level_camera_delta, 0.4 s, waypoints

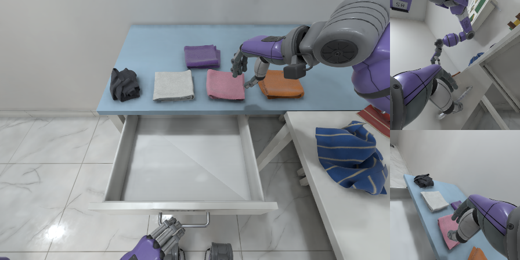R 124 291 348, -11 98 17, -56 -20 80, 27, tips 15 26 124, 21 67 125, 4 68 125, -13 68 122. L -52 520 0, 56 65 52, -49 76 -43, 34, tips 15 -22 124, 21 -71 125, 4 -71 125, -12 -72 122. Base. Head 0 57. Camera 1262, 0 84 54, 100 0 0

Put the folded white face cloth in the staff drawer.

R500500500500500500499t500499500i500500500m500500500r500500500 L457428512490542514500t500501500i500500500m500500500r500500500 B500500500 E500499
